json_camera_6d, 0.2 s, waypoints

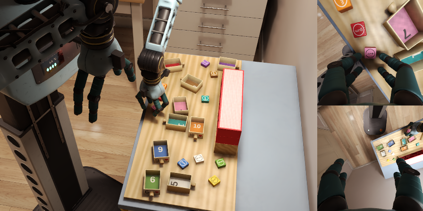R -108 -28 780, 0 67 74, 53 -63 56, 112, tips 19 -66 131, 19 66 131, -19 66 131, -19 -66 131. L -22 4 1376, 1 66 75, 77 48 -43, 37, tips 19 27 131, 19 -26 131, -19 -26 131, -19 26 131. Base. Camera 1873, -1 -67 -74
{"right": {"position": [-0.108, -0.028, 0.780], "rotation": [-0.846, -0.395, 0.357, 0.532, -0.631, 0.564], "gripper": 0.112, "thumb": [0.019, -0.066, 0.131], "index": [0.019, 0.066, 0.131], "middle": [-0.019, 0.066, 0.131], "ring": [-0.019, -0.066, 0.131]}, "left": {"position": [-0.022, 0.004, 1.376], "rotation": [0.641, -0.578, 0.506, 0.768, 0.476, -0.429], "gripper": 0.037, "thumb": [0.019, 0.027, 0.131], "index": [0.019, -0.026, 0.131], "middle": [-0.019, -0.026, 0.131], "ring": [-0.019, 0.026, 0.131]}, "base": [0.000, 0.000, 0.000]}

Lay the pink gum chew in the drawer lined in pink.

{"right": {"position": [-0.108, -0.028, 0.780], "rotation": [-0.846, -0.394, 0.358, 0.533, -0.632, 0.563], "gripper": 0.112, "thumb": [0.019, -0.066, 0.131], "index": [0.019, 0.066, 0.131], "middle": [-0.019, 0.066, 0.131], "ring": [-0.019, -0.066, 0.131]}, "left": {"position": [-0.022, 0.013, 1.386], "rotation": [0.641, -0.578, 0.505, 0.767, 0.476, -0.430], "gripper": 0.028, "thumb": [0.019, 0.022, 0.131], "index": [0.019, -0.021, 0.131], "middle": [-0.019, -0.021, 0.131], "ring": [-0.019, 0.021, 0.131]}, "base": [0.000, 0.000, 0.000]}
